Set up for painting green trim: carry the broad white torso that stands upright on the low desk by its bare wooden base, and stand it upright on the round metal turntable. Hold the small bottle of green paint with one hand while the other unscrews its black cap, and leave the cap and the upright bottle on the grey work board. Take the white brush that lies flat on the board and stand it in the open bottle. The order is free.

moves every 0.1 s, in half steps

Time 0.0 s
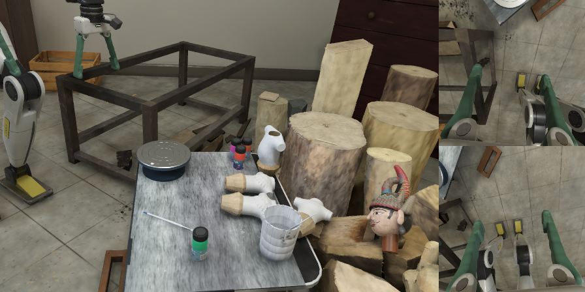C529 R371576442500600500440500420124e287538439 L409593521500600500440500420124e351536587

R500500500500500500460 L500500500500500500460
R506500500498500499460 L507498492498500499460
R513498498498498496460 L515496479497502497460
R528498495498498493460 L534490455495504496460
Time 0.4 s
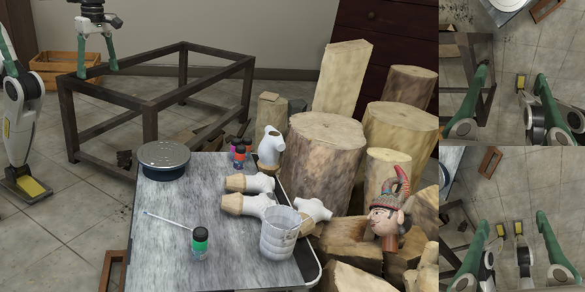C529 R373575442502600499440501420095e287538439 L412592517501600499439500421098e352537586

R543498493495496490464 L553484432494504492461
R555496492495496488500 L565482419491504489500
R559496490495496488500 L567480413489506488500
R559496490493496486500 L567478410488508490500
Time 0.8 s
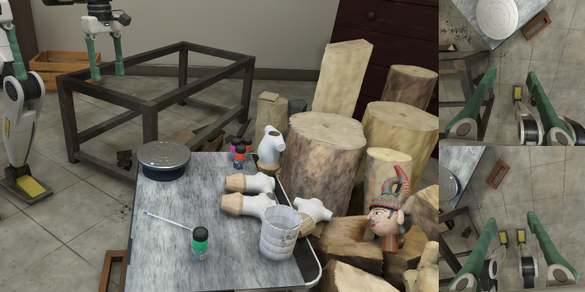C529 R384575440510599495443502418066e293537439 L425588500508599492436499423066e363539575

R559496490495494485500 L568478408486506488500
R559496490495494485500 L570478410488506487500
R556496490493494486500 L570478410489506488500
R558496492493496486500 L570480410488506490500
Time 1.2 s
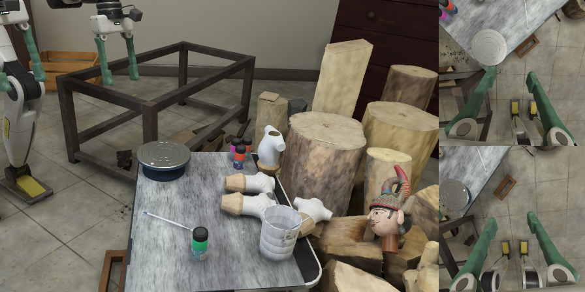C529 R397574437521597491447504415066e298536438 L440583480516597483432498426066e374539560

R559496490495496485500 L570480410486506488500
R559496490495494485500 L567478410488506487500
R559494490493494483500 L569478411488506487500
R559494490493496483500 L570478410489506488500
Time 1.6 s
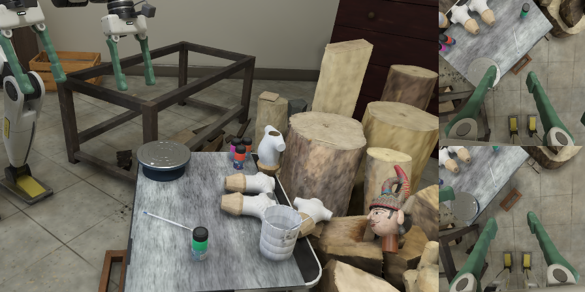C529 R410573435531594488450505413066e303535438 L455579460523594474429498430066e384535547

R558496492493496486500 L568478408489506488500
R559494490493494486500 L569478411488506487500
R558496492495494485500 L569480411486508488500
R553496490495496485500 L569478411486508488500
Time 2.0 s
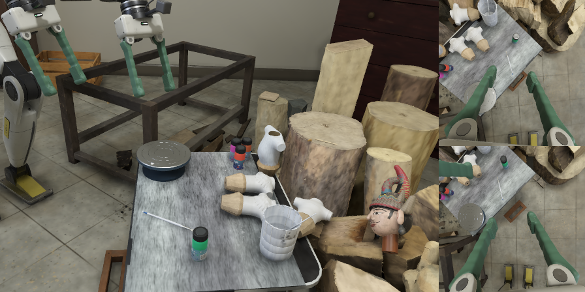C529 R422572433541590485454506411066e309533438 L470574440529589465425498434066e394528533

R550496491495496488500 L570478410488506487500
R538496493495496490500 L569480411489504488500
R521496497498498493500 L568480416489506488500
R508498499 L554482428489506491500
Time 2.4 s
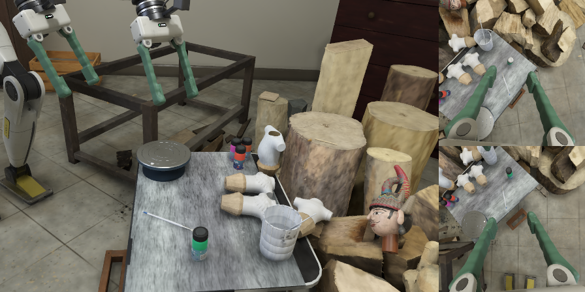C529 R429571432547587484456507410066e312532438 L484570421534584457422500437066e405517520

R503500500 L540486447491504492500
L525492471
L509498489
hold
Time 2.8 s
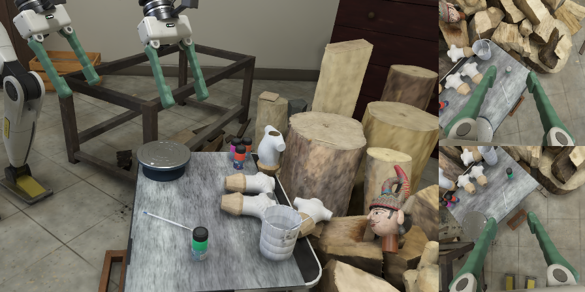C529 R429571432547587484456507410066e312532439 L488568416536582455421500438066e409510514

hold
hold
hold
L502502501
hold
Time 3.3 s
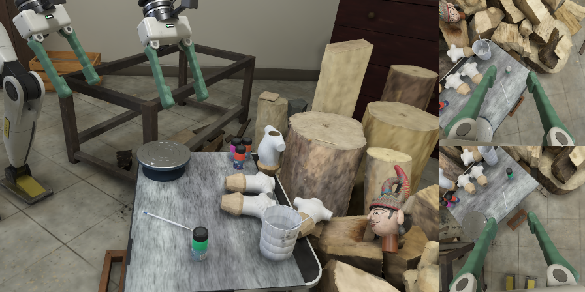C529 R429571432547587484456507410066e312532439 L488569416536582455421500438066e409510515

hold
hold
R500502500 L500504500
R500510500e500508500 L500510500e499512502
R500520500e501518498 L500520500e499522502
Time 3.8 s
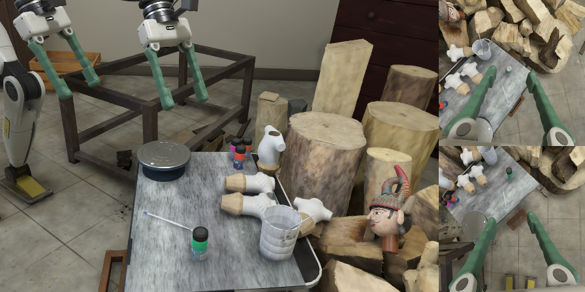C529 R429572432547587484456507410066e312533439 L488569416536581454421500438066e409511515

R500528500e501528498 L499530502e499534502
R500532500e501534496 L500534500e499540502
R499542502e501540496 L500542500e502546501
R500548500e500544494 L500550500e502548501
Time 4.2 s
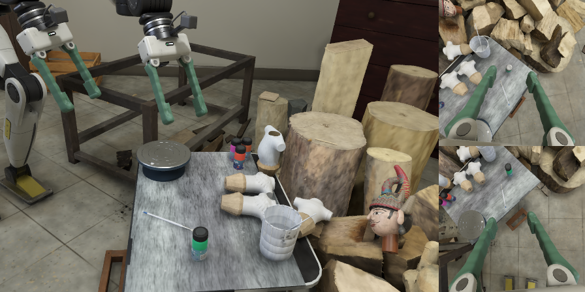C529 R429581432547587484456507410066e312540438 L488579416536582455421500438066e409519515

R500554500e500544494 L500554500e502550501
R498548499e501544493 L500548500e500550500
R498542499e502544494 L500540500500500500500e500552500
R500538500500500500500e504544493 L500540500e502552501
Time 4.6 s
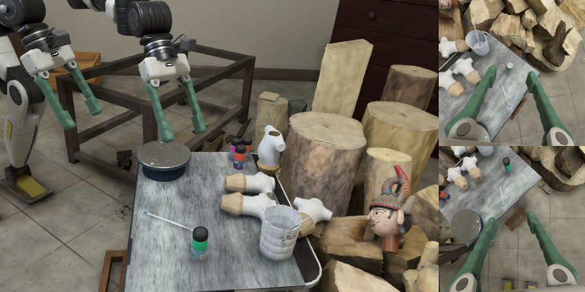C529 R429592432547587484456507410066e312550437 L488589416536582455421500438066e409530515

R502542501e504544490 L500542500e502554501
R502542501e504546490 L502544501e502554501
R500540500e504546490 L500542500e502554501
R500542500e504546490 L500542500e502554501
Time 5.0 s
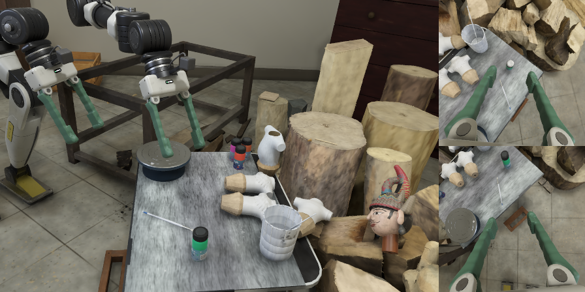C529 R429599432547587484456507410066e312559435 L488597416536582455421500438066e409542515

R500542500e503546487 L500540500e502554501
R500540500e503546487 L502540501e502554501
R501538498e505546485 L501538498e503554500
R500542500e503548487 L500542500e503556500
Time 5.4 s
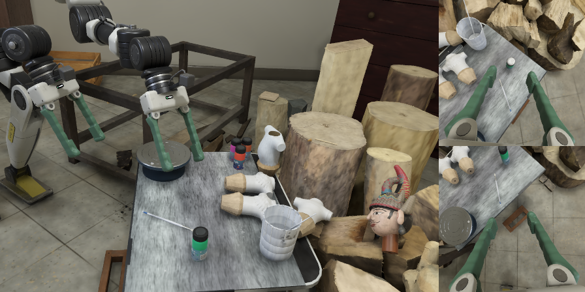C529 R429609432547587484456507410066e313569432 L488607416536582455421500438066e410554516

R500542500e505548485 L500540500e503556500
R500538500e505546485 L500540500e503556500
R501538498e505546485 L501540498e501554498
R500540500e506546484 L500540500e501554498
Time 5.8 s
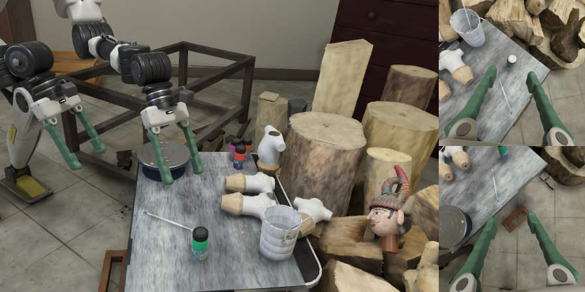C529 R429617432547587484456507410066e314580429 L488615416536582455421500438066e410566516

R500540500e506546484 L498538499e503554500
R501540498e505546485 L500540500e504554501
R501540498e505544485 L501540498e503552500
R500538500e506544484 L501538498e503550500
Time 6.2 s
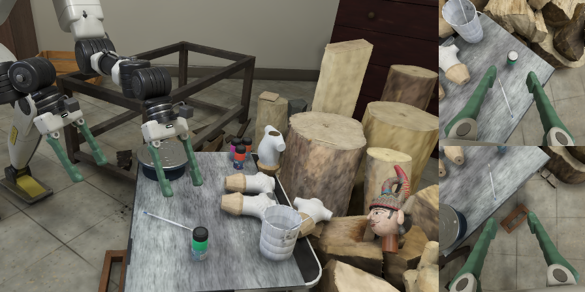C529 R429627432547587484456507410066e315589426 L488625416536582455421500438066e411577516

R500536500e506542484 L501534498e503550500
R500538500e506542484 L500536500e502550501
R501540498e505540485 L500538500e502548501
R500538500e503538487 L500538500e502546501
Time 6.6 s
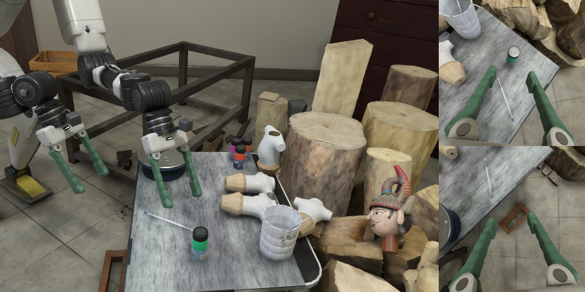C529 R429635432547587484456507410066e316598422 L489633416536582455421500438066e411588516

R500538500e502536489 L501538498e502542501
R500536500e501534490 L500536500e500540503
R500532500e502532491 L500530500498500499500e500538503
R500524500e501526493 L500524500e500530503
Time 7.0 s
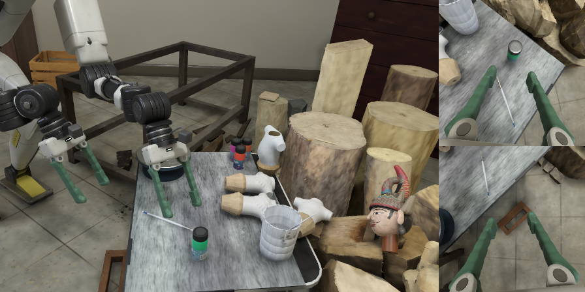C529 R429643432547587484456507410066e316606420 L488640416536581454421500438066e412597516

R500516500e500516497 L500518500e502518501
R500508500e500506500
Re499502502
R500502500 L500502500
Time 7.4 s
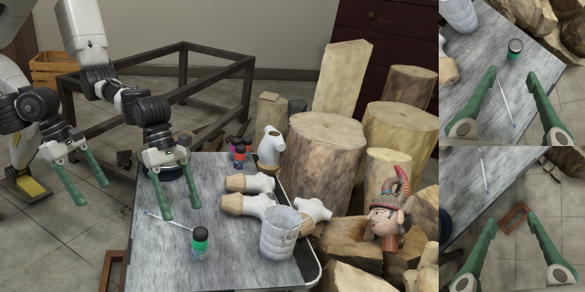C529 R429644432547587484456507410066e316608419 L488641416536581454421500438066e412599516

hold
hold
L505506494
L513512485
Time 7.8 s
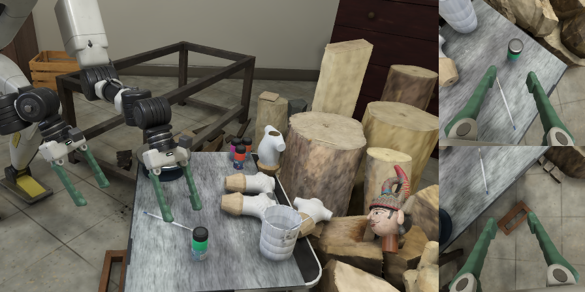C529 R429644432547587484456507410066e316608419 L489642415536581454421500438066e412599516

L522520471
L530528462
L534534455
L535536456
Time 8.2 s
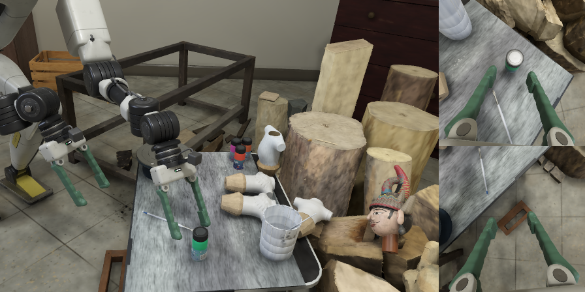C529 R429644432547587484456507410066e316608419 L496649406536581454421500438066e418592509

L531534461
L526532467
L519528474500500500500
L513522485500500500460
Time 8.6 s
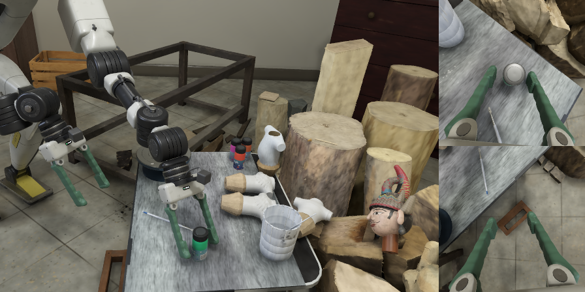C529 R429644432547587484456507410066e316608419 L501655400536581454421500438066e425581499

L505512494500500500460
L501504498500500500460
L500500500500500500460
L500500500500500500460
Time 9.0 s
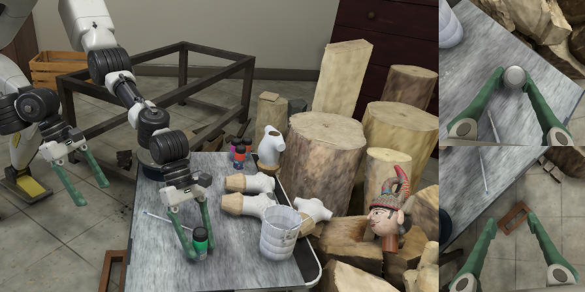C529 R429644432547587484456507410066e316608419 L501656399536581454421500438035e426579497

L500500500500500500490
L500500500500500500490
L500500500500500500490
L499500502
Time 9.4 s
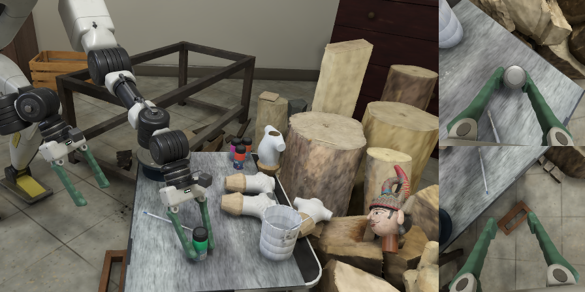C529 R429644432547587484456507410066e316608419 L501656399536581454421500438034e426579497

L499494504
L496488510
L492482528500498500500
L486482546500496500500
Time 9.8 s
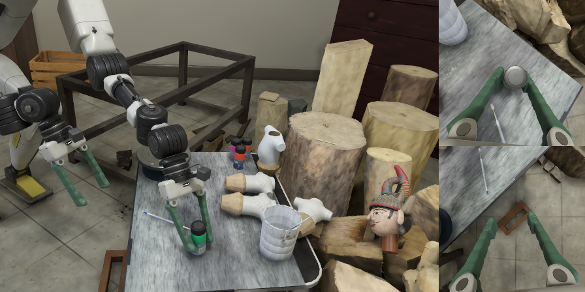C529 R429644432547587484456507410066e316608419 L500654404536582455422500437035e423584501

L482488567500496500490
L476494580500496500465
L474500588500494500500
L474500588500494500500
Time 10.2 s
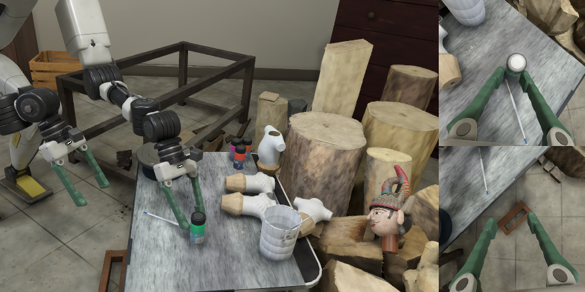C529 R429644432547587484456507410066e316608419 L495652419538581456424500435035e414598516

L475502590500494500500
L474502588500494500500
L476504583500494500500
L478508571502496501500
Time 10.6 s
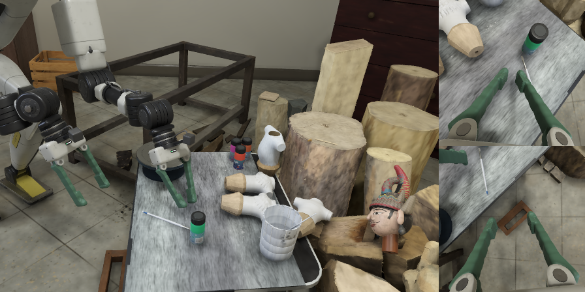C529 R429644432547587484456507410066e316608419 L489652439540581457427500432010e405607531

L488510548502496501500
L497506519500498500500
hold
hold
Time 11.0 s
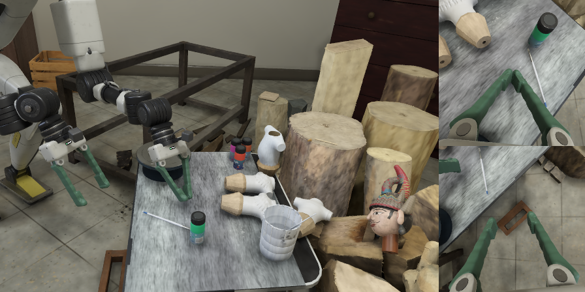C529 R429644432547587484456507410066e316608419 L489653444540581458428500431000e401609535

L501498493500502500540
L503498484500506500540
R500500500 L504496471500510500540
L506494460500512500540
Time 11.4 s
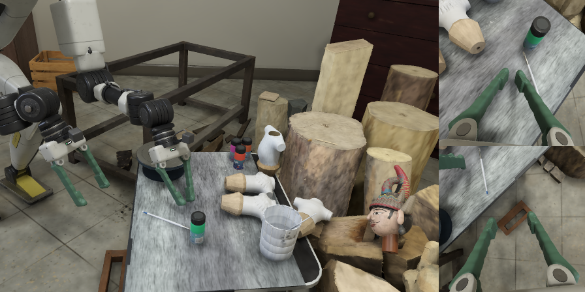C529 R429644432547587484456507410066e316608419 L489653440538581456425500434014e403608533

L507494456500514500540
L506492453498516499540
L508494451498516499500
L511498451500514500500
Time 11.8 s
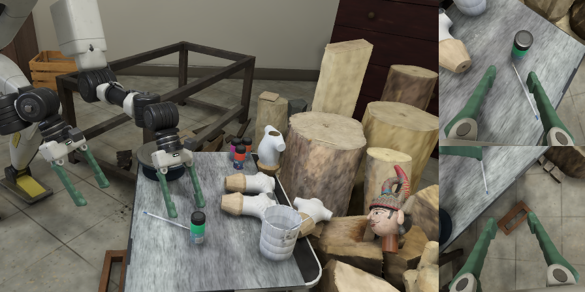C529 R429644432547587484456507410066e316608419 L491651429533581452417500444068e407604525

L518502449500510500500
L523508449500506500500
L528512453
L527514457
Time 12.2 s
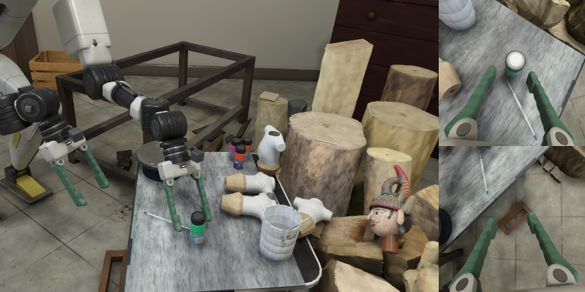C529 R429644432547587484456507410066e316608419 L496654418531581451415500447068e415598517

L522516466
L515514476
L509510487
L507504492
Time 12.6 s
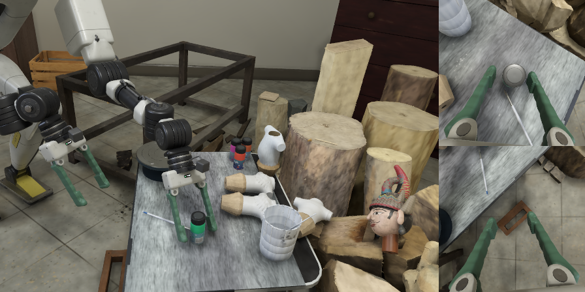C529 R429644432547587484456507410066e316608419 L499656413531581450415500447068e420593512

L503502497
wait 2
L500500500500500500460
L500500500500500500460
L500500500500500500460
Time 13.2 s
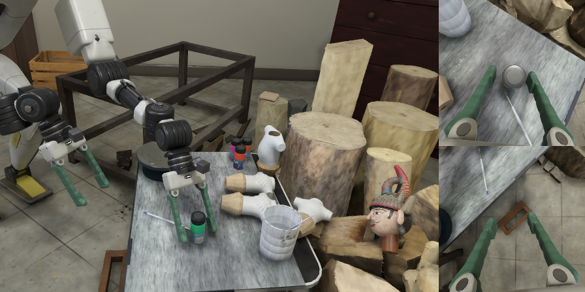C529 R429644432547587484456507410066e316608419 L499656413531581450415500447063e420593511

hold
L500500500500500500460
L500500500500500500460
L500500500500500500490
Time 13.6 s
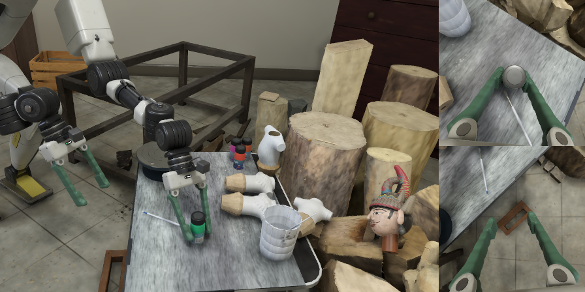C529 R429644432547587484456507410066e316608419 L499656413531581450415500447035e420593511

L500500500500500500490
L500500500500500500490
hold
hold
hold
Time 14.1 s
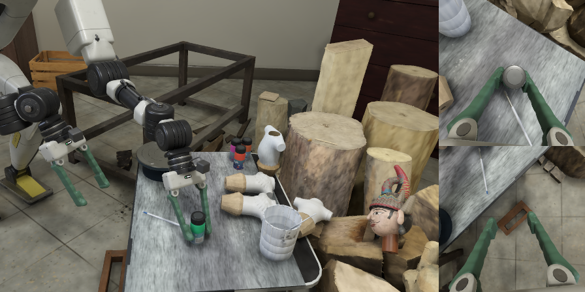C529 R429644432547587484456507410066e316608419 L499656413531581450415500447034e420593511

L500496503
L499490504
L495484512500498500500
L491480526500496500500
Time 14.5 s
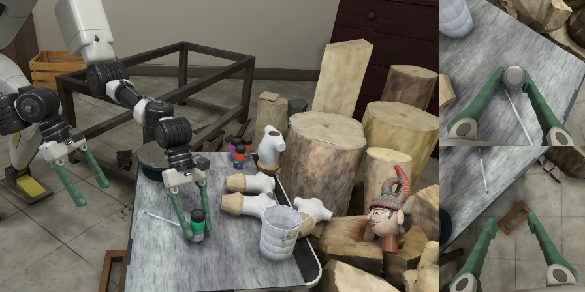C529 R429644432547587484456507410066e316608419 L499654414531581451415500447034e419594512

L485484542500492500500
L482490558500488500500
L477496567500488500500
L474500573500488500500
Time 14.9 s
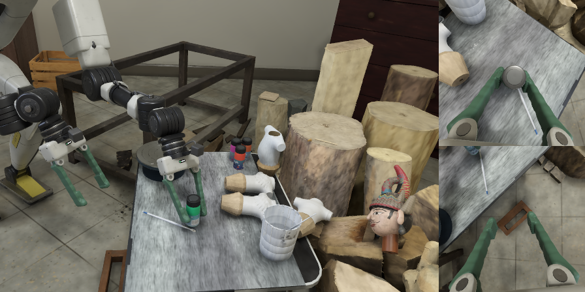C529 R429644432547587484456507410066e316608419 L495652426535581453420500440034e411602522

L474500573500486500500
L475500571500486500500
L479504561500488500500
L484512549500492500500
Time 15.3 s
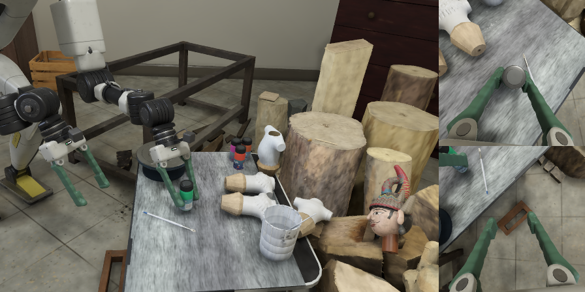C529 R429644432547587484456507410066e316608419 L489652441539581456426500433034e402608533

L488516535500494500500
L493520520
L496516510500498500500
L499510507
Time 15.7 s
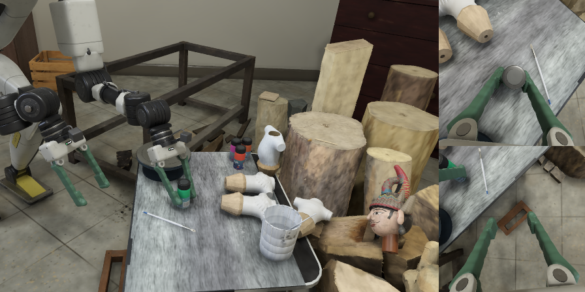C529 R429644432547587484456507410066e316608419 L488656446541581457428500431034e399610538

hold
L500502500
hold
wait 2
L500502500500500500526
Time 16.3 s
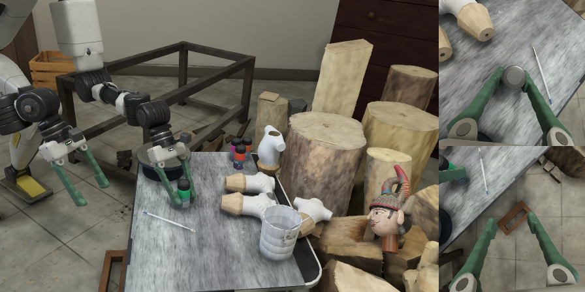C529 R429644432547587484456507410066e316608419 L488656447541581458428500431034e399610538

hold
hold
L500500500
hold
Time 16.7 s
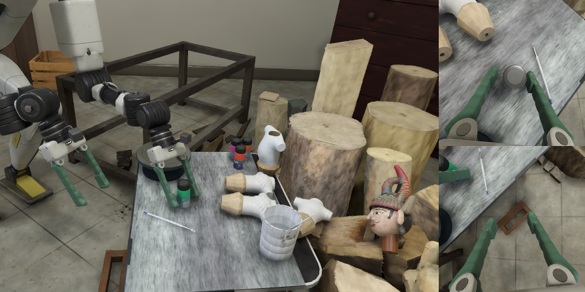C529 R429644432547587484456507410066e316608419 L488656447541581458428500431060e399610538

hold
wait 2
L499494502503500503500
L496482505509500508500
L495462506515500516500
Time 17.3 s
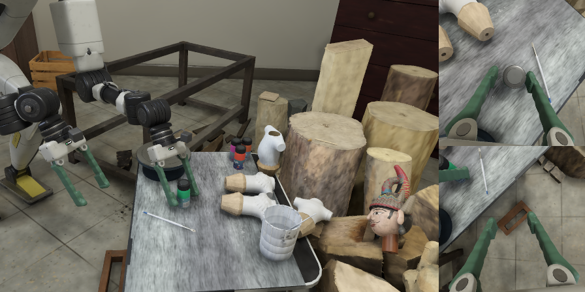C529 R429644432547587484456507410066e316608419 L487656447540582459428500431060e400609537

L492440509524502524500
L488430514533512523500
L491430516537530516500
R507500504500498497500 L498442517536554504500
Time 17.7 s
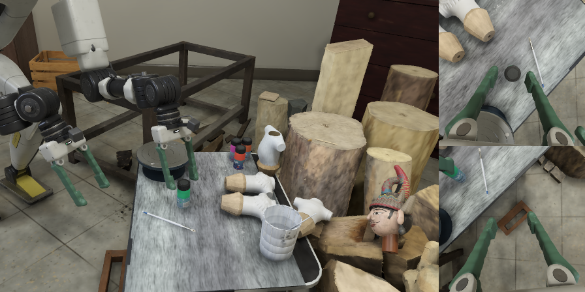C529 R429644432547587484456507410066e316608419 L485641450524594476421504439060e409604526

R519500509497496495500 L504454514534576498500
R539502516495494488500 L506464511532588496500
R563502525491490479500 L506472508530592496500
R578504533490486475500 L503480503526594501500
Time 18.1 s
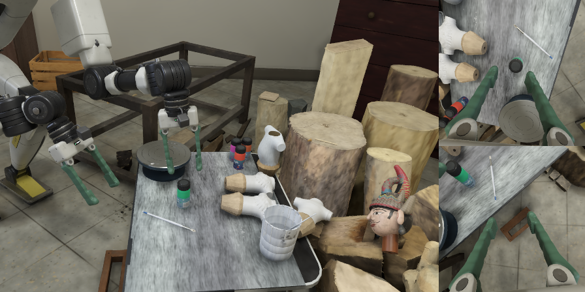C529 R438645435555582483461507408066e320607418 L486633452515598487401515498060e415598517

R585504536488484474500 L500488500524594502500
R586508538488484474500 L500494497521596503500
R586510538489484472500 L500500494517596504500
R585512536489484472500 L498504490513594506500
